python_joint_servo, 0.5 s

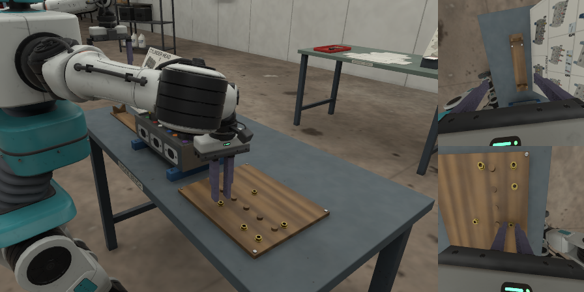R joints 112 85 -129 124 -98 75 -32, 327 -381 33, -1 0 -100, -95 32 1, 22. L joints 105 62 -90 102 -80 101 -57, 443 324 215, 0 0 -100, 99 -15 0, 128. Torso joints 359. Base. Camera -178 -865 504, 65 63 -43, 70 -71 1
right.servo_j([1.947, 1.486, -2.251, 2.167, -1.716, 1.307, -0.555])
right.gripper.move(0.022)
left.servo_j([1.830, 1.076, -1.576, 1.786, -1.403, 1.759, -1.001])
left.gripper.move(0.128)
torso.move(0.359)
base.move(0.000, 0.000, 0.000)

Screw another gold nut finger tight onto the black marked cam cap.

right.servo_j([1.901, 1.465, -2.270, 2.148, -1.747, 1.247, -0.543])
